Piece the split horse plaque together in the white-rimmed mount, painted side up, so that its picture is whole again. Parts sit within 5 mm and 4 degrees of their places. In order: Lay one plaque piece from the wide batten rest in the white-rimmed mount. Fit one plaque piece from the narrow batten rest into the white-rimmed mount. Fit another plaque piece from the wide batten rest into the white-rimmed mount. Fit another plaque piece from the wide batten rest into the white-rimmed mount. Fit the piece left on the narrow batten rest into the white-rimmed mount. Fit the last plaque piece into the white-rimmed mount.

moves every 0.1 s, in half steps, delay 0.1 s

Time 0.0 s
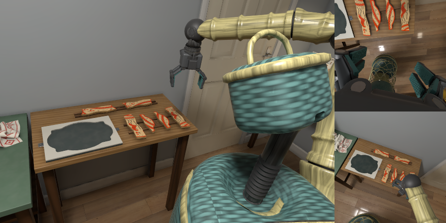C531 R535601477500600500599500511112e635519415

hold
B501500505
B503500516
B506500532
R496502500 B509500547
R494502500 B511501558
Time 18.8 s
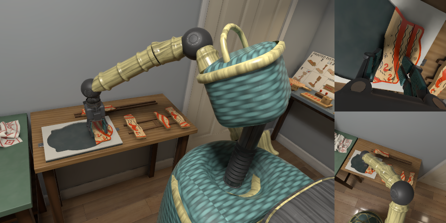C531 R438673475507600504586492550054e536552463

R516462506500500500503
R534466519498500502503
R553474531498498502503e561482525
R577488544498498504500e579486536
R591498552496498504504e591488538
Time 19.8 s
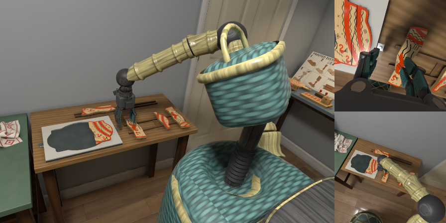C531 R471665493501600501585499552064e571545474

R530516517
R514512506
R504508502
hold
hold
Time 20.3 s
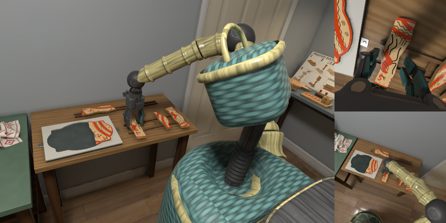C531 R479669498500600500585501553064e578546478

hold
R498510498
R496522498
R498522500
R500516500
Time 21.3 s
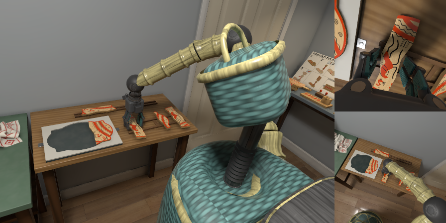C531 R479674498500600500584500554063e576548478

hold
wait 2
R500490498
R500480498
R496468498500496500500e510492496
R492464496500488498500e510496498
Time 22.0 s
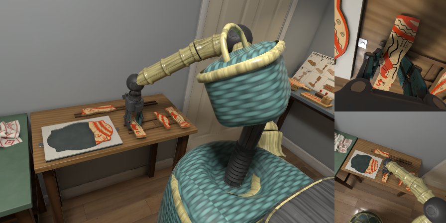C531 R478672498500600500584500554053e577547478

R484468492500472498500e506502504
R474476487500456500500e500512510
R462486483500438500500e490524518
R455498477500426500500e481534522
R451502477500420500500e477538521
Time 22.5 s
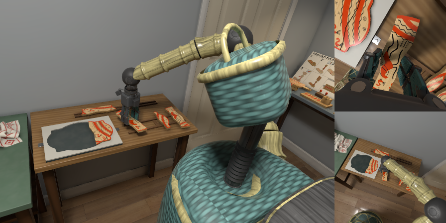C531 R473664495500600500561500579053e577549480

R451500475500420500500e475538521
R453498475500420500500e476536519
R453500477502418500500e474536517
R453502477500418502500e472536515
R453502475500420500500e468536513
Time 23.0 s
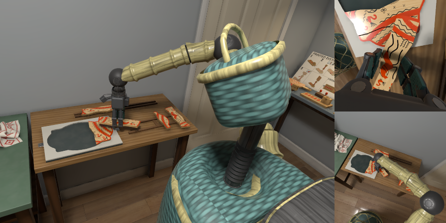C531 R459664489500600501489499599053e570559485

R453500475500420500500e468538513
R453500475500418500500e468538511
R453500477500418502500e468536509
R451500475500418502500e466536507
R451500477500420502500e462534503
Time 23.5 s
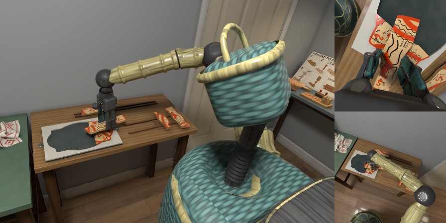C531 R446665482500600500422500563053e560570489

R453500477500420500500e462534501
R453500475500418500500e462536501
R453500475500420502500e462534499
R457506477500424502500e462532497
R460508479500430500500e464534497
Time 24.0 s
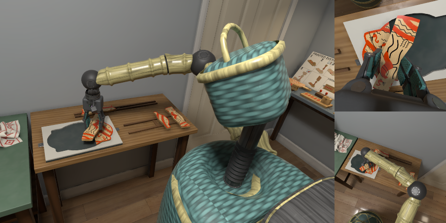C531 R433665476499600500400499491053e550579489

R468516483500446500500
R478520489500464502500
R490524496500482502500
R498522498500494500500
R500516498
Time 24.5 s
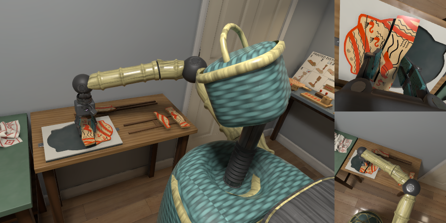C531 R426669473499600499414499449053e543586489

R500512500
hold
hold
hold
R504498502
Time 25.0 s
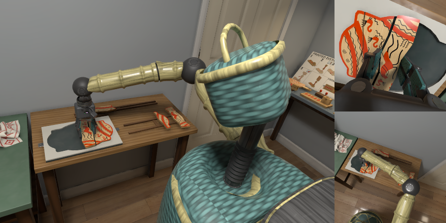C531 R425672473499600499414499448053e542588489

R508500506502500498500
R506502506504500494500
R500502500504500490500e482500490
R498502498506500490500
R498502498506500490510
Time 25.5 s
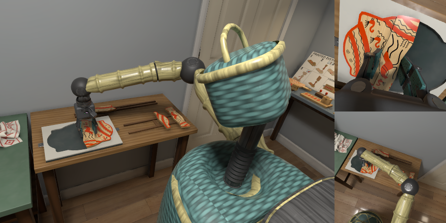C531 R426673473504600501414504448053e540587488

R500500498504500494508
hold
R500500502
hold
hold
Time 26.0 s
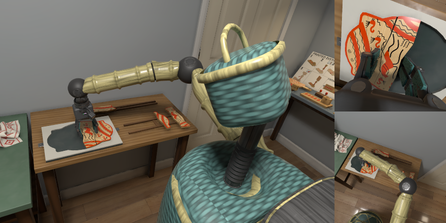C531 R426673473508600504415509449061e537586486

hold
hold
R500490500
R502480500
R508468502
R518462508e522484507
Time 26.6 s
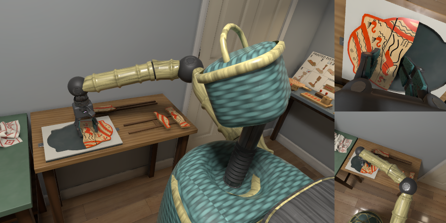C531 R427670473508600504415509449061e538585485

R540466521498502500500e546486519
R565476532498504500504e567484528
R591486546498504502500e593484536
R607494555498504502505e611488541
R615500559498506502500e619494539
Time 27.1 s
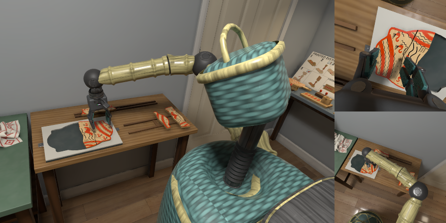C531 R440664480507600503413508450065e553580491

R615502559500506502500e619498533
R615500559500506502500e621500527
R617498559498506500500e622502521
R617500561498504500500e620510517
R615502561498504502500e620512511
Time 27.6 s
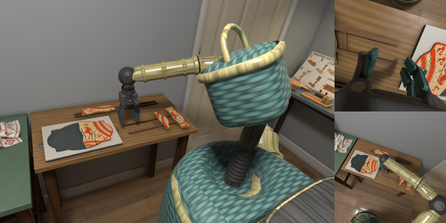C531 R472663496504600502411505455068e587580499

R617500559498506502500e620510503
R617498559500506500500e616512497
R615500559500506500500e614518493
R613500559e612522489
R615502561498504502500e610526485
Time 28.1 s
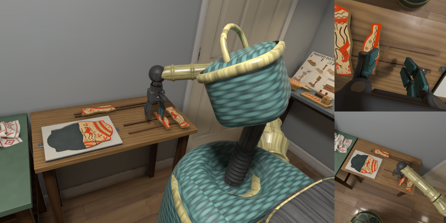C531 R507664514502600501408502460068e621584499

R613506559498506502500e606528481
R603512552500506500500e593528480
R587516544500504500500e574528482
R561516531e552520485
R538516519e530512491
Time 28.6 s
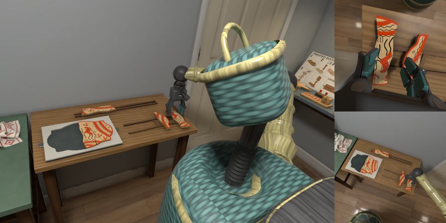C531 R535667528499600500407499464068e648592494

R514512508e510508498
R502508500
hold
R500500500500502500500
hold
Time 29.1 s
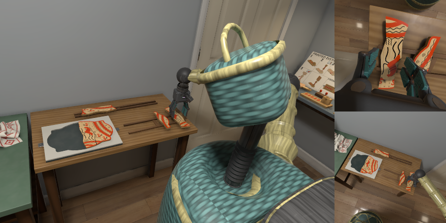C531 R539669530500600500407500464068e652594493

hold
R498498498
hold
R498498498
R496498498
hold
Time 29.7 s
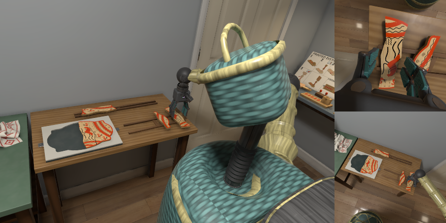C531 R539669530500600500407500464068e652594493

hold
R500500498
hold
R500504500
R502514500
R502520500
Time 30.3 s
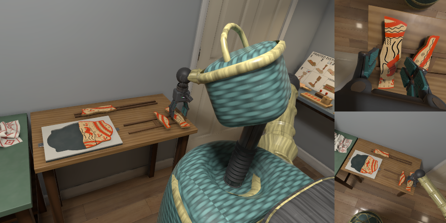C531 R538669529500600500407500464068e651594493

R500520500
R498512500
hold
hold
R500500500502500500483
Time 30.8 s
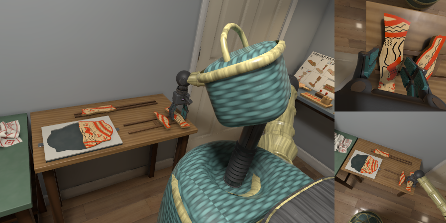C531 R538673530500600500407500464068e651595493

hold
hold
hold
R500498498
hold
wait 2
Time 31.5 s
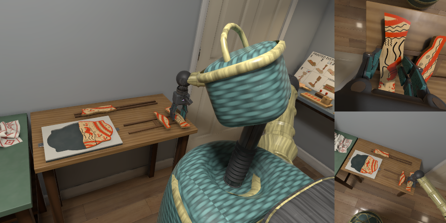C531 R539673530500600501407500464056e651595493

hold
hold
R500500500
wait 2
R500490500
R498480500
R492468496
R482464490
R460466479e470484507
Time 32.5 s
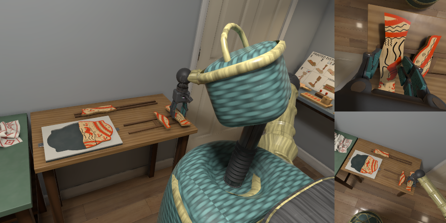C531 R538670529500600501407500465056e651593493

R437476466e450482515
R413488454e425478520
R395494443e409476522
R387498439e400476520
R387500439e398476516
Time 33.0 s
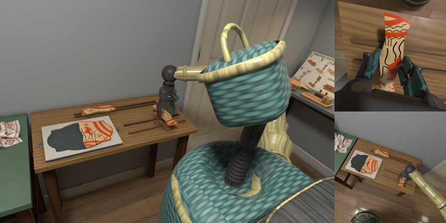C531 R516664518500600501407501464056e635587497

R387500439e394480513
R389500439e392484509
R387500441e390486503
R387498441e390488499
R387498439e386488493
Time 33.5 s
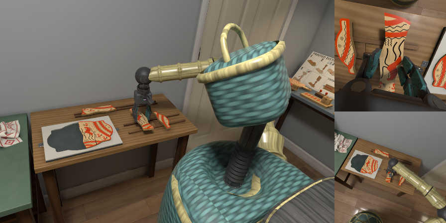C531 R485665502500600501407501464056e605582500

R387500439500502502500e388492489
R389500441e390498485
R389498441e388498479
R389498441e389500473
R387498439e389504469
